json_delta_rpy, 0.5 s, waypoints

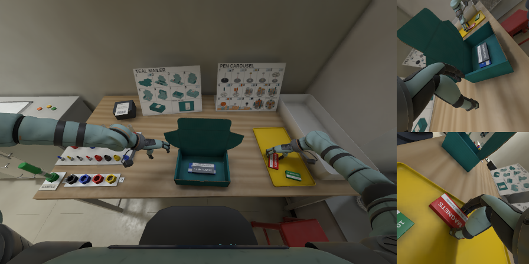R 431 -411 16, 0 0 -100, 29 96 0, 43, tips 13 12 104, 18 68 105, 3 68 105. L 380 173 140, 3 0 -100, -46 89 -1, 60, tips 13 -3 105, 18 -75 105, 3 -76 106. Base. Head 0 49. Camera 90 0 665, 62 0 -78, 0 -100 0

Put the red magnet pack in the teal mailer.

{"right": {"position": {"x": -0.8, "y": 1.9, "z": 21.4}, "rotation": {"roll": -0.2, "pitch": 0.0, "yaw": -0.5}, "grip": 0.35, "thumb": {"thumb_x": 1.0, "thumb_y": 17.3, "thumb_z": -2.1}, "index": {"index_x": 0.1, "index_y": -12.1, "index_z": -1.0}, "middle": {"middle_x": 0.0, "middle_y": -8.0, "middle_z": -1.0}}, "left": {"rotation": {"roll": 0.1, "pitch": 0.2, "yaw": -0.4}, "thumb": {"thumb_x": 0.2, "thumb_y": 0.0, "thumb_z": -0.1}, "index": {"index_x": -0.8, "index_y": 0.3, "index_z": 0.2}}, "base": {"forward": 0.5, "left": -0.5, "turn_left": 0.0}}
